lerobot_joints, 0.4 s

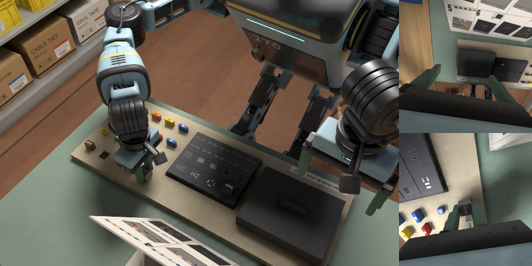R joints 124 15 -94 67 92 -87 -45, 624 -89 44, 0 0 -100, 99 11 0, 27. L joints 154 47 -97 80 108 -108 35, 555 332 285, 0 0 -100, 0 -100 0, 110. Torso joints 295. Camera 941 368 819, -49 -42 -76, -61 79 -3
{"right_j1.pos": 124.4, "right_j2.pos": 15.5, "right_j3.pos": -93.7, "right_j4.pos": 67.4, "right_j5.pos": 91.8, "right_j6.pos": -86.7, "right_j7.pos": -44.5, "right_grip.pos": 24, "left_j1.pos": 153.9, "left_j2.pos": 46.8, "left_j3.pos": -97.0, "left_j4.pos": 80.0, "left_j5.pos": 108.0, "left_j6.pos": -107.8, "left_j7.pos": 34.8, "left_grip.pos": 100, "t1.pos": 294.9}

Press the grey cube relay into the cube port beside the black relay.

{"right_j1.pos": 126.8, "right_j2.pos": 14.8, "right_j3.pos": -91.7, "right_j4.pos": 67.8, "right_j5.pos": 93.0, "right_j6.pos": -90.0, "right_j7.pos": -43.5, "right_grip.pos": 0, "left_j1.pos": 153.9, "left_j2.pos": 46.9, "left_j3.pos": -97.0, "left_j4.pos": 80.0, "left_j5.pos": 108.0, "left_j6.pos": -107.8, "left_j7.pos": 34.8, "left_grip.pos": 100, "t1.pos": 294.9}
